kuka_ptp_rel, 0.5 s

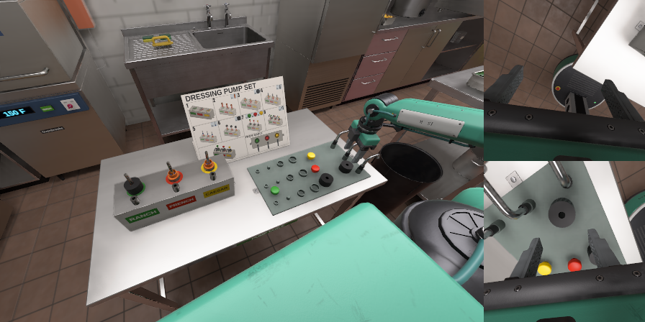R joints 83 98 -100 100 -92 73 -63, 392 -657 103, 1 0 -100, -90 43 -1, 64. L joints 95 78 -84 122 97 -98 60, 448 391 277, 0 0 -100, 26 -97 0, 110. Torso joints 665. Base. Head -27 48. Camera 122 -37 646, 59 -30 -75, -46 -89 0

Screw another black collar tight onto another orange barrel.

R: PTP_REL {A1 -2.51, A2 -1.11, A3 -2.90, A4 -3.17, A5 0.67, A6 -5.66, A7 -9.25}
L: PTP_REL {A1 -0.02, A2 0.08, A3 0.01, A4 0.13, A5 -0.02, A6 0.04, A7 0.04}
